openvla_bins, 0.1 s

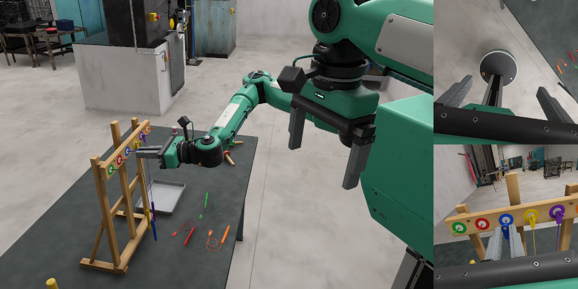R -221 23 948, -97 2 24, 20 -48 86, 12. L 158 22 490, 0 87 50, -45 -44 78, 110. Camera 914, 1 -87 -50

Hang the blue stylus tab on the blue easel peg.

126 128 129 128 128 128 0 128 128 128 128 128 128 255
